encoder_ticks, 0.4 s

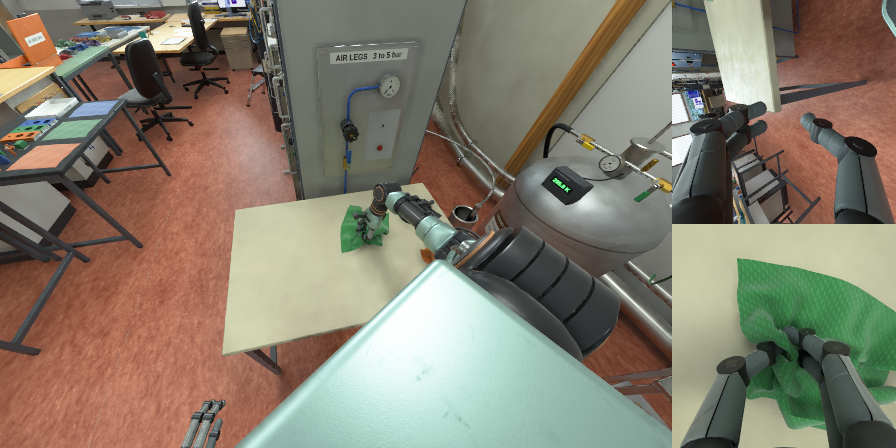R joints 8 40 69 55 -76 9, 471 -489 805, 16 21 -96, 90 -44 5, 0, tips 0 -6 146, 12 6 147, -12 7 147. L joints -50 17 126 56 -36 -60, 285 158 859, 59 -53 -62, -45 41 -79, 37, tips 0 28 146, 12 -27 146, -12 -26 146. Torso joints 784. Base. Head -40 50. Camera 111 -51 1541, 49 -41 -77, -64 -77 0
2145,2508,2831,2672,1180,2154,0,0,-6,146,12,6,147,-12,7,147,1478,2236,3483,2681,1633,1368,37,0,28,146,12,-27,146,-12,-26,146,784,0,0,2048,1594,2616

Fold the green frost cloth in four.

2052,2507,2969,2673,1181,2226,0,0,7,140,12,-5,142,-12,-4,142,1478,2235,3483,2681,1633,1367,38,0,28,146,12,-27,147,-12,-27,147,784,0,0,2048,1594,2616
